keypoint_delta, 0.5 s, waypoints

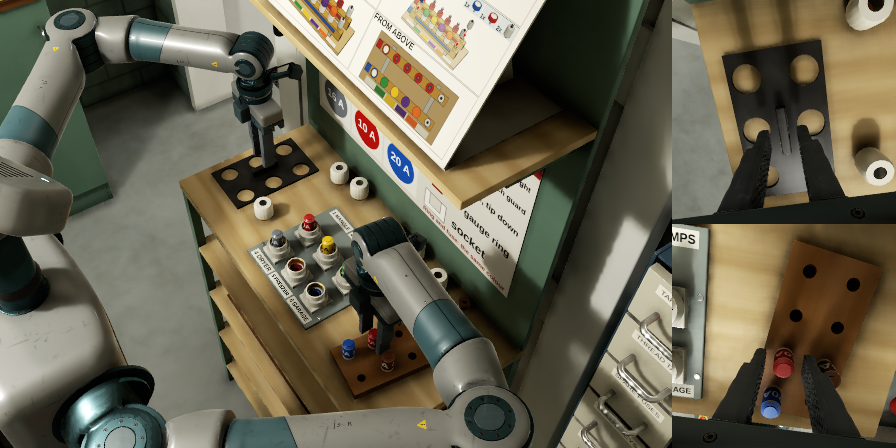R 58 1157 708, 0 100 0, 55 0 -84, 40. L -161 1147 1145, 1 100 0, 54 0 -84, 30. Base. Camera 1202, -1 77 64, 100 1 0

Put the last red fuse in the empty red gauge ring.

R500499500523501466479501533 L500500500 B500500500
